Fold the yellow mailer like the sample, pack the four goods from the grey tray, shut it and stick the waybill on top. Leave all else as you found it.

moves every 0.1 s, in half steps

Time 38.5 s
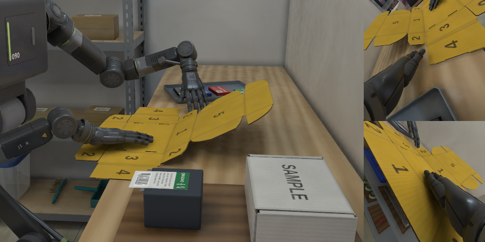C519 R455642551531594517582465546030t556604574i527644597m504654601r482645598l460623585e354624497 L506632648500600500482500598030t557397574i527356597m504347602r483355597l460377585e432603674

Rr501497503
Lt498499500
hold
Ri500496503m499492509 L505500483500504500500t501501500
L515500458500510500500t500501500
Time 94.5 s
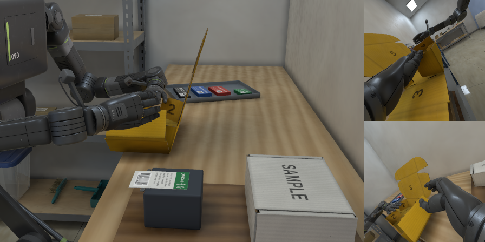C519 R470587509507526596597477499045t519542621i521602625m504602625r487603621l472601604e367593462 L472627603495579439495561579028t550395574i527356597m504347602r482355597l460378586e405619673

R576470470525492561500
R594482476514478539500
R591494486505474519500
R580498492499472504500
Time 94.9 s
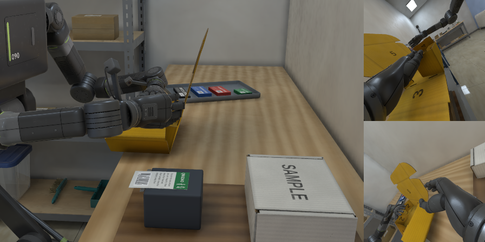C519 R485583505489517598599500511045t519542621i521602625m504602625r487603621l472601604e387586465 L472627602495579439495561579028t550395574i527356597m504347602r482355597l460378586e405619673

R575498507500472500500 Ll498502503
R566498535499476498500
R554502565498482501500
R533502584498490501500 Ll498505505
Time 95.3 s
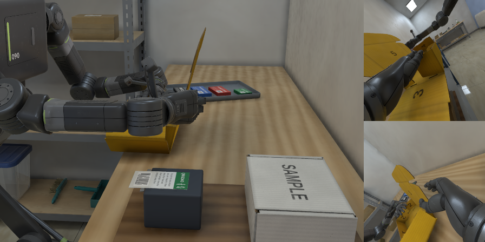C519 R495583513474517595596500526045t519542621i521602625m504602625r487603621l472601604e409579477 L472627603496579438496561579028t550395575i527356597m504347602r482355597l460376584e405619673

R514502591e506516515 Ll498506506
R504500592e489526504 Lt501501501l497505505
R502500580e491522503 Ll497503503
R503500550 Ll497502502
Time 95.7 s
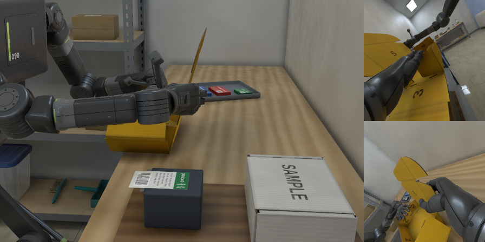C519 R496583529473518595596500527045t519542621i521602625m504602625r487603621l472601604e409583480 L472627603496579438495561579028t550395575i527356597m504347602r482355597l461377586e405619673

hold
hold
hold
Lt500500501
hold
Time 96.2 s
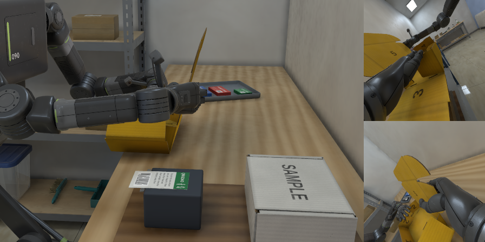C519 R496583530473517595596500527045t519542621i521602625m504602625r487603621l472601604e409584480 L472627603496579438495561579028t550395574i527356597m504347602r482355597l460377585e405619673

R495500498 L506512498503500503500
R490500497 L508508497503500497500
R487500498 L511504496503498490500t501501501
R487500500 L513502495503496486500t502502501
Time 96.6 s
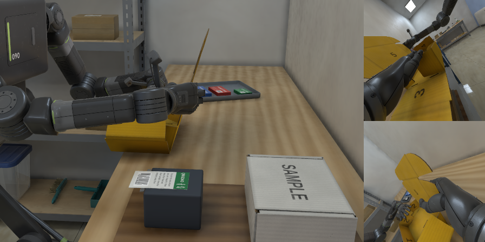C519 R495583530474517595596500527045t519542621i521602625m504602625r487603621l472601604e407584479 L473627602500579439498561579028t551394574i527356597m504347602r482355597l459378586e405619673

R483500500 L514502497t503502501
R477500502 L512504498502498495500t502502501
R472498504i500499500 L510506498502500499500t500501502l500501501
R468498505i500498501 L509506497t498500502l501501501
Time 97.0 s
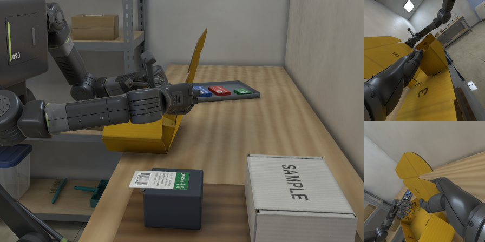C519 R491583530474517595596500527046t519542621i521603625m504602625r487603621l472601604e404586476 L476627602505579439500561580028t551395574i527356597m504347602r482355597l458380588e406619673

R467498503i500497501 L508506497
R468498505i499496501 Ll501500500
R468500505 Lt500501502
R470500505 Lt501502502l501499499
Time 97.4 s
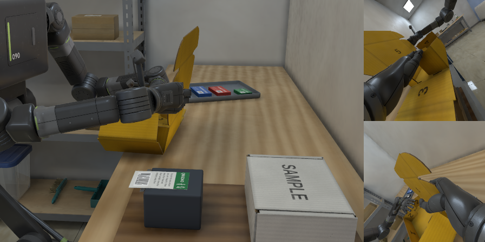C519 R486583531474517595596500527044t519542621i521600626m504602625r487603621l472601604e398588473 L477627602505579439500561580027t551394574i527356597m504347602r482355597l460380589e407619672

R477500502i500497501 Lt502502502l501497497
Ri501496501 L500504500l500497497
L498506501502500506500t500502503
Ri501500500 L494508502500502513500
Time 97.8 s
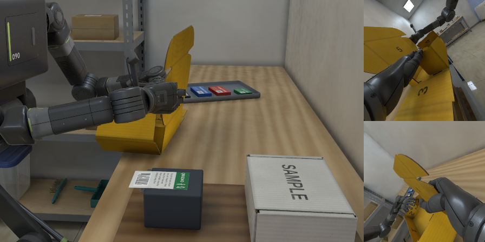C519 R483583531474517595596500527043t519542621i521597627m504602625r487603621l472601604e396589472 L477627602504580440500560580028t551394574i527356597m504347602r482355597l460377585e407619672

L492510501500502517500t499501503
Ri500503499 L490512502500502517500t499501503l500501501
Ri500504499 L494512500503502514500t499501502l500501501
Lt502502501
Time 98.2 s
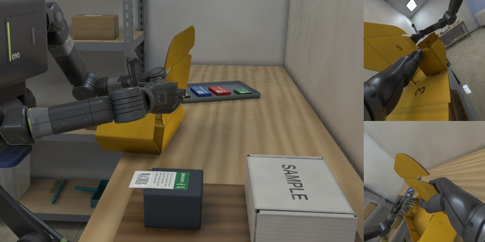C519 R483583531474517595596500527044t519542621i521600626m504602625r487603621l472601604e396589472 L475628602496579439495561579028t549395575i527356597m504347602r482355597l461375583e407619672

L499510498l499502502
Lt501501501
Ll498504504
Lt500500501
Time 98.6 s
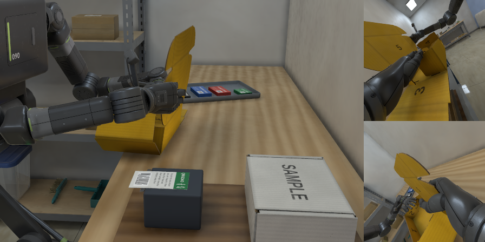C519 R483583531474517595596500527045t519542621i521603625m504602625r487603621l472601604e396589472 L475628602496579439495561579028t550395575i527356597m504347602r482355597l461376583e408618673

Lt499500501
Ll499503503
Ll499502502
R500498500 Lt500500501
Lt501500500l499501502
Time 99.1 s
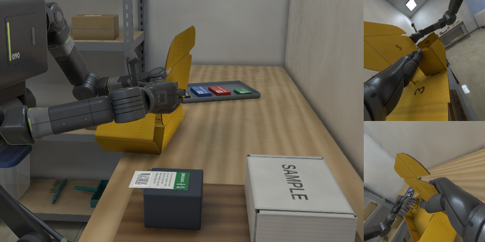C519 R483583531473517595596500527045t519542621i521603625m504602625r487603621l472601604e396589472 L475628602496579439495561579028t550394575i527356597m504347602r482355597l460377584e408618673

Lt502501500l499501502
Lt500501500
Lt503502500l499504505
Lt501501501
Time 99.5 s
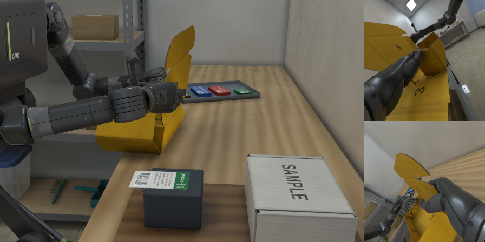C519 R483583531474517595596500527045t519542621i521603625m504602625r487603621l472601604e396589472 L475628602496579439496561579028t551395574i527356597m504347602r482355597l460376584e408618673

L499510498l500505506
L496510499502502510500
L492510501501502515500t498500501
L489510500502502516500
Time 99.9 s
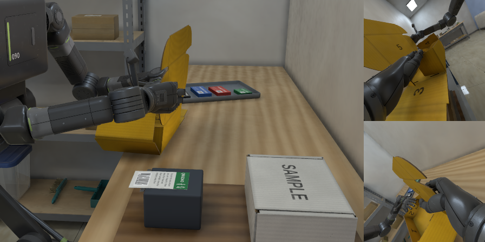C519 R483583531474517595596500527045t519542621i521603625m504602625r487603621l472601604e396589472 L474627603493579438494561579028t550395574i527356597m504347602r482355597l461377585e407618673

R498500490500502500500 L489512500504502516500
R491500452500512500500e467494474 Lt498500501
R483500413500522500500e442492457 L496512499t499500501l498503503
R476500387500528500500e425490451
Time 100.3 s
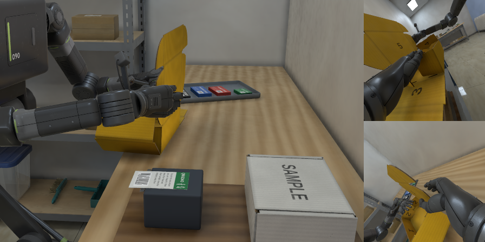C519 R481583521482518597598500518045t519542621i521603625m504602625r487603621l472601604e391588468 L472627603491579439493561579028t549394574i527356597m504347602r482355597l461377586e407618673

R466500391500532500500
R435506411500540500500 L501510497
R406514441497544492500 Ll498503503
R396524478489530470500 Ll497503503
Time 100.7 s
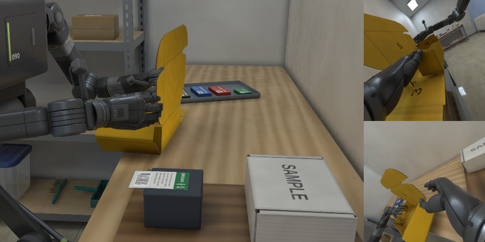C519 R469585505508519598600497492045t519542621i521603625m504602625r487603621l472601604e367587458 L472627603491579439493561579028t549394574i527356597m504347602r482355597l461378586e407618673

R413532506478508446500
R452540520468486431500e465564538
R487542522464472424500e522574549 Ll499502502
R508540521459464423500
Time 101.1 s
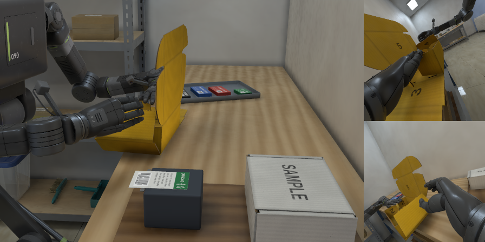C519 R460592508512534593588454505045t519542621i521603625m504602625r487603621l472601604e356596463 L472627603490579439493561579028t549394574i527356597m504347602r482355597l459378586e407618673

R510538522459462423500
R508538523458464422500
R506538523459464423500
R505540524458464422500e565510527 Ll499502502
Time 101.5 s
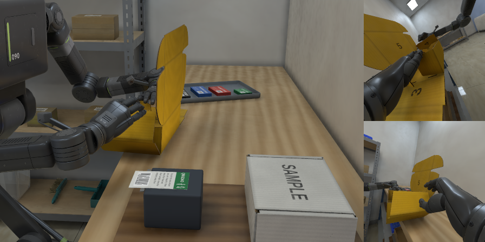C519 R461600512513552585551423539045t519542621i521603625m504602625r487603621l472601604e369604471 L472627603490579439493561579028t549394574i527356597m504347602r482355597l460377585e407618673

R505544524462466426500
R506564528480474439500
R507576530499484458500
R506558521507492478500 Ll500502503
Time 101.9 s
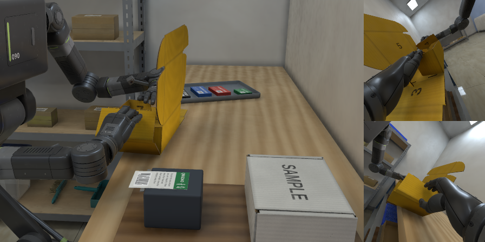C519 R462612517520554582514416552045t519542621i521603625m504602625r487603621l472601604e378608478 L472628603490579439493561579028t549394574i527356597m504347602r482355597l460377585e407618673

R503526509
hold
Ll498503503
Lt500500501
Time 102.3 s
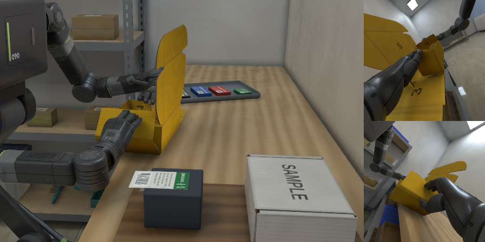C519 R462614517520553582512415552045t519542621i521603625m504602625r487603621l472601604e379609480 L472627603491579439493561579028t549394574i527356597m504347602r482355597l461377585e407618673

hold
Lt501501501l498503503
R501500502
R506500517 L504510499501500504500t501501501
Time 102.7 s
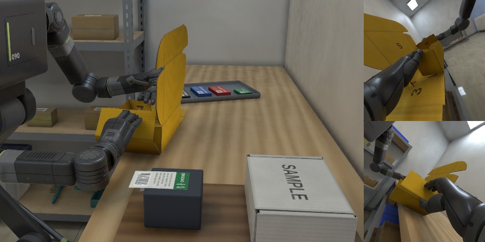C519 R462614518520553582513415552045t519542621i521603625m504602625r487603621l472601604e379609480 L472627603490579439493561579028t550394574i527356597m504347602r482355597l460377585e407618673

R511500534496500501500 L506512498503498501500t503502501
R513490548492500503500
R512478551489500504500m500501501 L502512499503500503500
R511472553484500504500 Lt502502501
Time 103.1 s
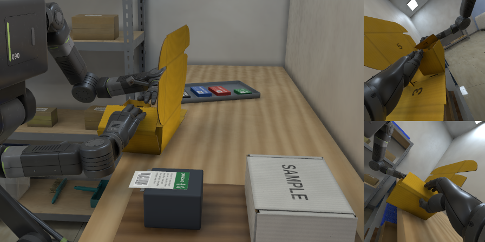C519 R464612526519558579514418556046t519542621i521603625m504603625r487603621l472601604e380610481 L473628603493579439494561579028t552395574i527356597m504347602r482355597l460378585e407619673

R512474555476500505500e510484486
R512486551461500510500m500499500 Lt501501502l499502502
R511500543447500513500 Lt502501502
R509512531438500516500 Lt502502502
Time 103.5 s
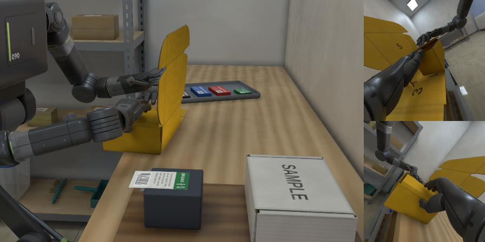C519 R466611535515578561518438576046t518542621i521603625m504602626r487603621l472601604e383605478 L473628603492579439494561579028t552395574i527356597m504347602r482355597l460378585e407618673

R506518523433502516500 Lt499501502
R506518517431502508500
R506518517430502500500m500500499
R507518514432502489500
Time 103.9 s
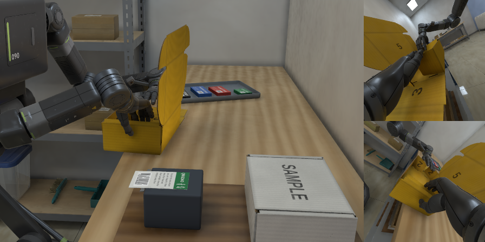C519 R467615536512597520522478595047t519541622i521603625m504602625r487603621l472601604e391595473 L473628603492579439494561579028t551395574i527356597m504347602r482355597l460378585e407618673

R507516514436500481500i499499500m499500499 Ll500502502
R506510511456500484500 Lt500501503
Ri499498500 Ll500502503
Ri499497501m500500501
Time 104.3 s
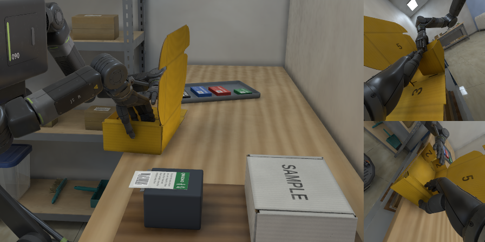C519 R468616536520598495521500598049t519539622i521603625m503602624r487603621l472601604e396591473 L473628603492579439494561579028t551394574i527356597m504347602r482355597l460377585e407618673

Lt500502503
Ll499502503
R503504501500498500500i501501499m501489500r500491501l500492504 Lt502502502l499501502
Ri501499500m500486500r499486502l496492504 Lt502502502l498501501
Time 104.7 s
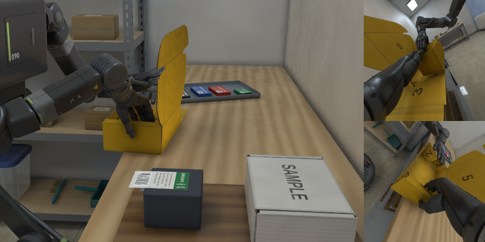C519 R467616536521598495521500598046t519539622i521602625m504598625r487598622l472596606e396591473 L473627603493579439494561579028t551395575i527356597m504347602r482355597l461376584e407618673

Rm499488501r497486502l497487505 Lt501501501l498503503
Rm498491502r498486500l497487504 Ll498503503
Rm498496502r500487500l498487503 Ll498502502
Rt500504499m499498501r501488500l499488502 Ll498502501
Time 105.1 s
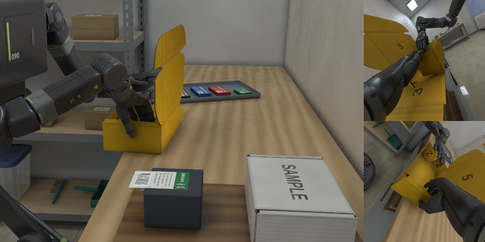C519 R467616537521598495521501598042t519538623i521601625m502590627r485583623l468580611e396591473 L473627603493579439494561579028t550395575i527356597m504347602r482355597l461377586e407618673

Rr501488499l500491501
Rm500496500r501487498l502492500 Ll497501501
Rr501486498
Ll497501500
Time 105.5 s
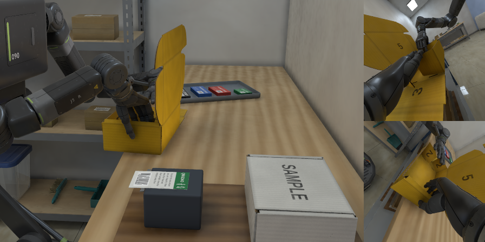C519 R468616537521598495520501598041t519537623i521601625m502586627r486573623l469571612e396591473 L473627603493579439494561579028t550395574i527356597m504347602r482355597l460377585e407619673

Ll497502500
Ll497502501
Lt501501501l497502500
Rt498498500i500499500m502496498r502497499l503488498 Ll497501499
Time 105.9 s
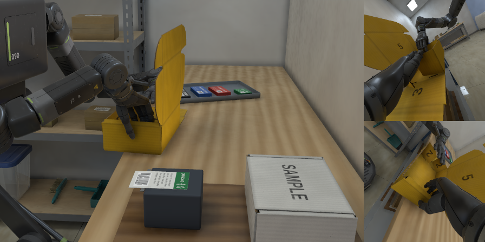C519 R468616537521598495520501598041t519537623i521601625m502586627r486571622l470570612e396591473 L473627603493579438494561579028t550395574i527356597m504347602r482355597l460377585e407619673

R504506501509500507500t496491501i500495500m502492498l503484498 L503514497l497501499
R504510499519500517500l502486498 L505514496504500505500l497500498
R501514497520500518500i500496500m501494500r500499500l501496499 Ll497499497
R500518494t499497501i500496500m500494500 L505514496t500501501l497500497
